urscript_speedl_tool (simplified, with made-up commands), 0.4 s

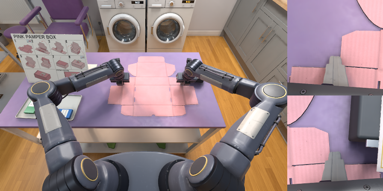R 253 677 571, 1 94 35, 100 -1 0, 0. L -140 677 571, 1 94 34, 100 -1 -1, 0. Base. Head 0 55. Camera 692, 0 82 57, 100 0 0

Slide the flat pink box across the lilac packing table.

right: speedl(in_tool([-0.099, -0.069, -0.037, 0.00, 0.00, 0.00]), a=5)
right: rq_move(255)
left: speedl(in_tool([-0.102, -0.068, -0.038, 0.00, 0.00, 0.00]), a=5)
left: rq_move(255)
set_base([0.000, 0.000, 0.000])
set_head([0.00, 0.00])
